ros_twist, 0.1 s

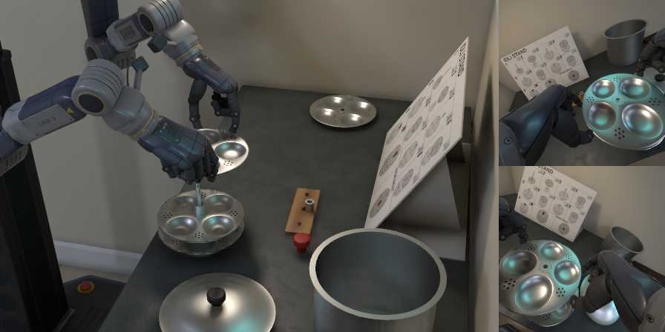R 452 -152 191, -3 27 -96, 99 12 0, 34, tips 15 13 124, 15 81 126, 6 43 74, -10 40 66, -21 39 59. L 433 12 189, 4 -27 -96, -99 -12 -1, 34, tips 15 -13 124, 15 -80 125, 7 -44 74, -10 -40 66, -21 -39 60. Base. Camera 898 -1080 884, -29 78 -55, 94 33 -3

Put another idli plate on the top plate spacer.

right_twist: {linear: {x: 0.000, y: -0.095, z: -0.101}, angular: {x: 0.03, y: -0.03, z: 0.06}}
right_gripper: {position: 0.031}
right_thumb: {thumb_x: 0.011, thumb_y: 0.009, thumb_z: 0.009}
right_index: {index_x: 0.000, index_y: 0.000, index_z: 0.000}
right_middle: {middle_x: 0.000, middle_y: 0.000, middle_z: 0.000}
right_ring: {ring_x: 0.000, ring_y: 0.000, ring_z: 0.000}
right_little: {little_x: 0.000, little_y: 0.000, little_z: 0.000}
left_twist: {linear: {x: -0.008, y: -0.096, z: -0.096}, angular: {x: -0.02, y: 0.02, z: 0.07}}
left_gripper: {position: 0.031}
left_thumb: {thumb_x: 0.000, thumb_y: 0.000, thumb_z: 0.000}
left_index: {index_x: 0.000, index_y: 0.000, index_z: 0.000}
left_middle: {middle_x: 0.000, middle_y: 0.000, middle_z: 0.000}
left_ring: {ring_x: 0.000, ring_y: 0.000, ring_z: 0.000}
left_little: {little_x: 0.000, little_y: 0.000, little_z: 0.000}
cmd_vel: {linear: {x: 0.000, y: 0.000}, angular: {z: 0.00}}
